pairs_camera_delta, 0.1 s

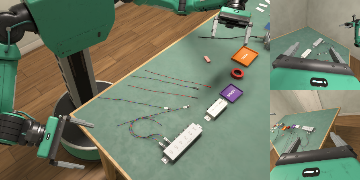R -147 163 680, 91 29 29, -16 91 -38, 110. L 356 -194 875, -28 91 -29, -96 -26 13, 110. Camera 840, 0 -62 -78

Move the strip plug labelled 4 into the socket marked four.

R: position x=+62 y=-1 z=+32 rotation rx=+9.0 ry=-5.9 rz=+3.7 | L: position x=+0 y=+0 z=+0 rotation rx=-0.1 ry=+0.1 rz=+0.0
